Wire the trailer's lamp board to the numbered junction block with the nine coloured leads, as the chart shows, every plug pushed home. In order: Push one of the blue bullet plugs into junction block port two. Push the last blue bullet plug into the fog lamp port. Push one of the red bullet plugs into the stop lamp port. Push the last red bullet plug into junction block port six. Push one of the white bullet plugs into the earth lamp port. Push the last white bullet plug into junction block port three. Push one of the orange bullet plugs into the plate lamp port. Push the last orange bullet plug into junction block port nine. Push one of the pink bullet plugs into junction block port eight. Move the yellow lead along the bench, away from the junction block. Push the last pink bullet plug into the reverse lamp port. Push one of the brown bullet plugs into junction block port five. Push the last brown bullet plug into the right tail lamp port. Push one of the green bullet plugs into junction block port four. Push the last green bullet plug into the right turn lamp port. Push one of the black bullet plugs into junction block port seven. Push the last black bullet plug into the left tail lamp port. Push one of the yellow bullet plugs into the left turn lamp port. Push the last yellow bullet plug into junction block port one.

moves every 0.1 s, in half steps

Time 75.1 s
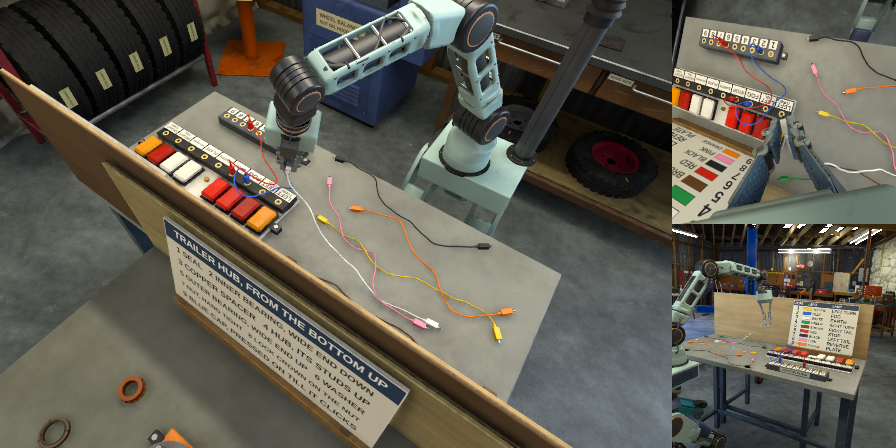C554 R475654408487595530598517491011e558587434

R432470565467514506500
R429482566467514506500
R429488566468514508500
R429496566468514508500
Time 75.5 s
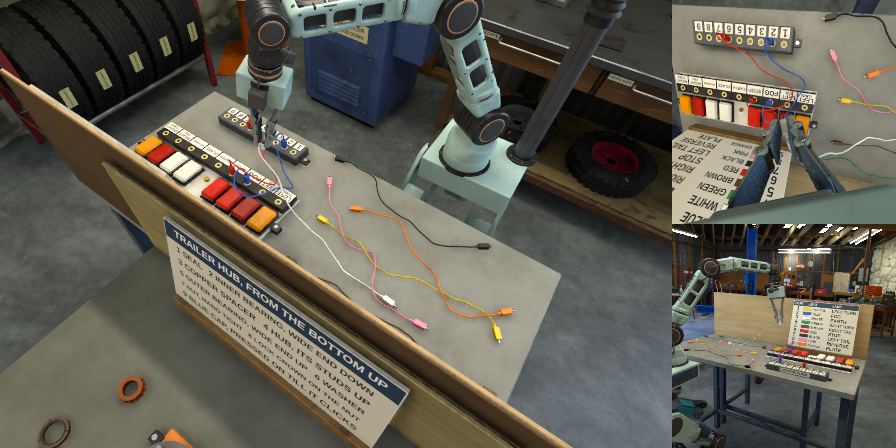C554 R459649423484599507596517476011e554586444

R432506565468512508500
R432518565468514508500
R433528563467514509500
R436540558468514508500
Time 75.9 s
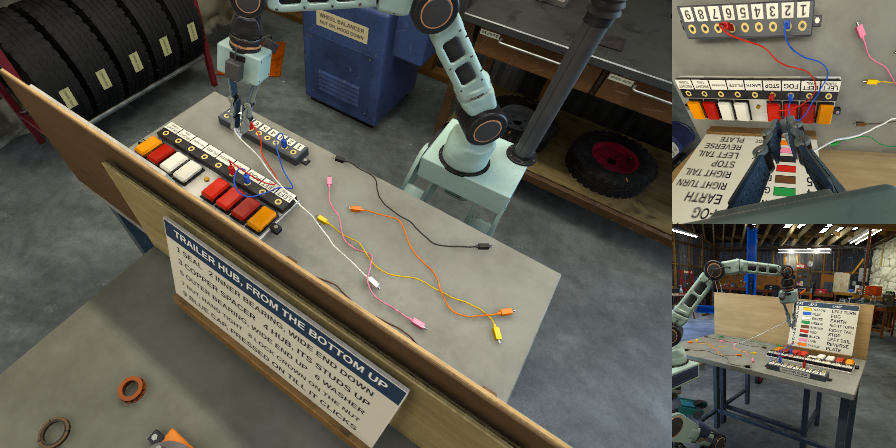C554 R444653437479596484592514462011e546590454

R440550556468514508500
R444562551466514508500
R450566546466514508500
R455576535468514508500
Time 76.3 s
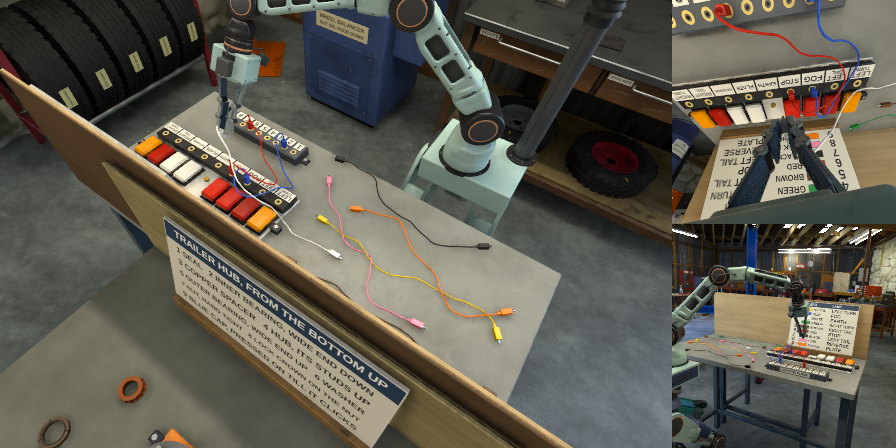C554 R432665448471588463586507450011e539596466

R464584521469514506500
R476582508474512506500
R486572500479508505500
R491558496489504502500
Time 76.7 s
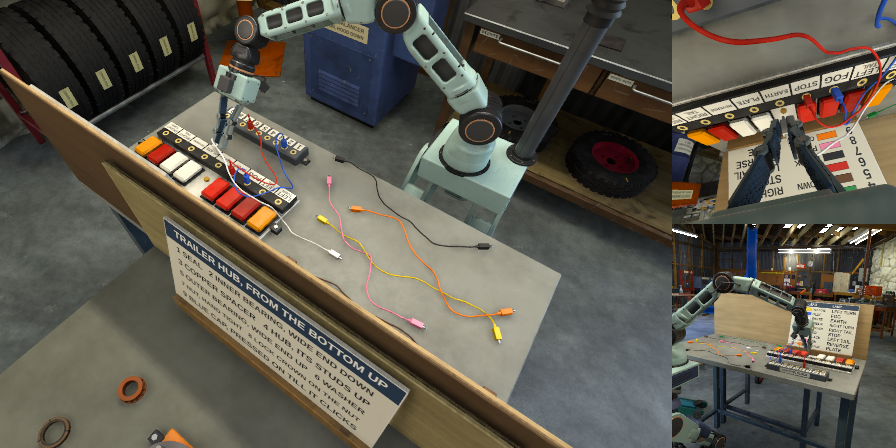C554 R425682451464578449581500442011e534602476

R493542496
R498522496
hold
R500500500
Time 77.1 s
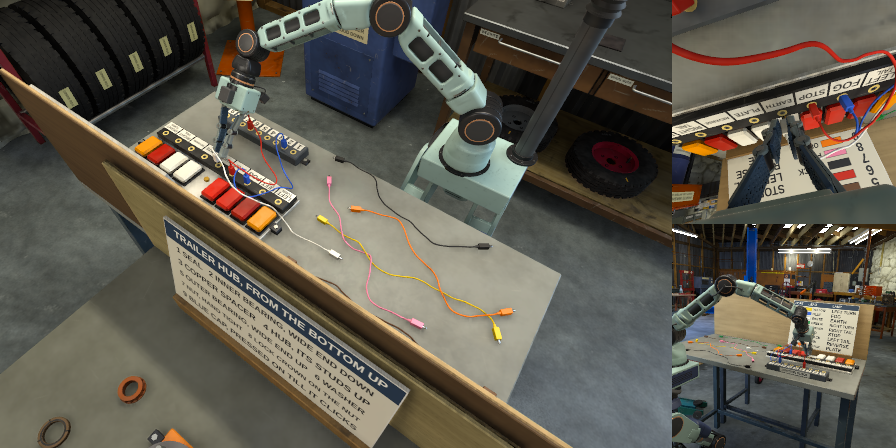C554 R424688451463577448581499442011e532605477

hold
hold
R500502500501502498500
R500506500503502499500
R501510498
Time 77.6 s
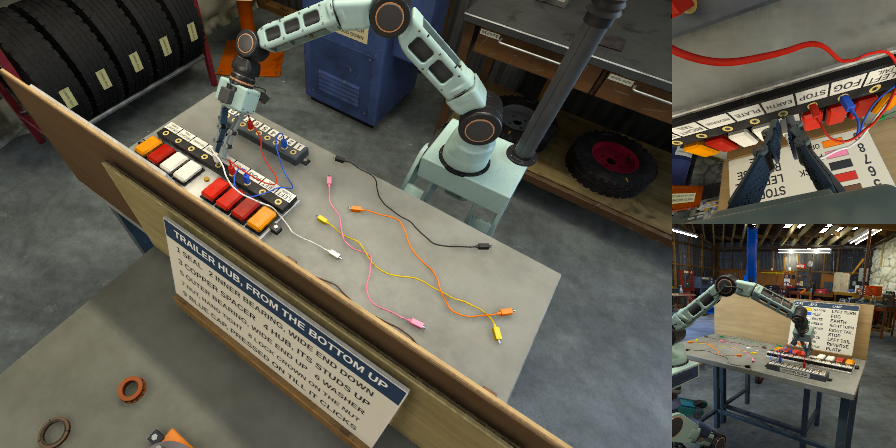C554 R424689451463578449581499441011e532605476

R501512498
R500510500
R500510500
R502514501501500498500
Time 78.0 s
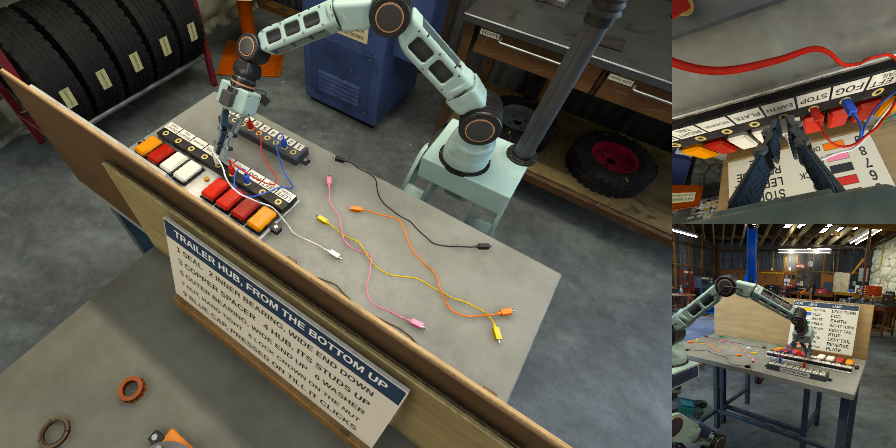C554 R424690451463578449581500441011e531605476

R502518501502500497500
R503522502503500495500
R503524502
R506528502504500493500
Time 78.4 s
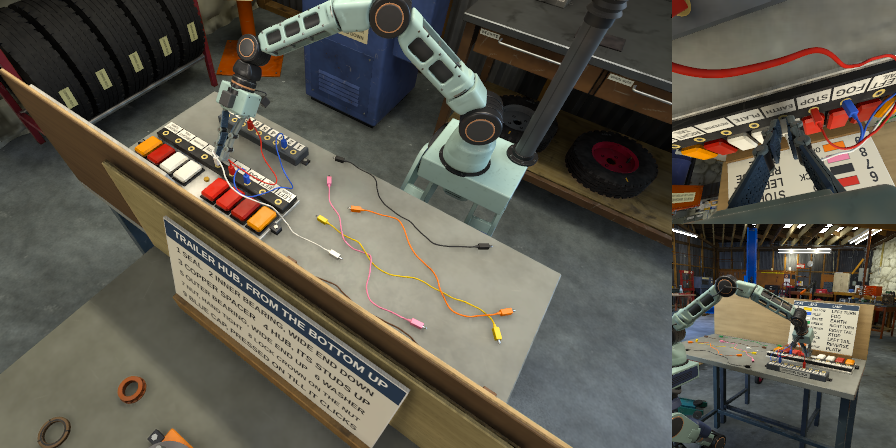C554 R424691451463578449581500441011e531605476

R506532502
R508536503504500491500
R508540503
R509538501504498491500
